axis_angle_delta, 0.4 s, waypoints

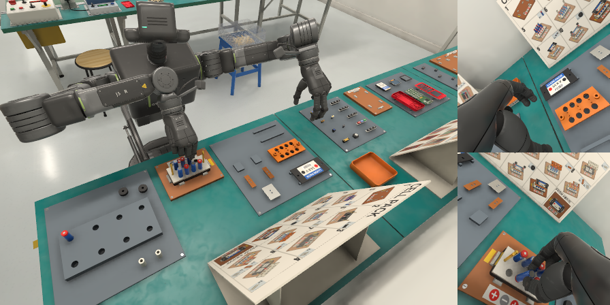R 491 -51 70, 0 -2 -100, 100 1 0, 3, tips 16 33 124, 16 57 126, 7 45 63, -10 43 55, -22 42 51. L 553 339 147, 0 0 -100, -100 0 0, 73, tips 15 -3 124, 24 -91 125, 6 -91 125, -10 -41 66, -21 -39 60. Base. Camera 960 -217 639, -55 37 -75, 50 86 5

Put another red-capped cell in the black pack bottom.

right position: 0.0 0.1 -0.7; gripper: 0.0; thumb: 0.2 1.1 -0.3; index: 0.2 -1.1 -0.4; middle: 0.0 0.0 0.0; ring: 0.0 0.0 0.1; little: 0.0 0.0 0.0
left position: 0.0 0.0 0.0; gripper: 7.4; thumb: 0.0 0.1 0.0; index: 0.0 0.0 0.0; middle: 0.0 0.0 0.0; ring: 0.0 0.0 -0.1; little: 0.0 0.0 0.0
base: 0.0 0.0 0.0
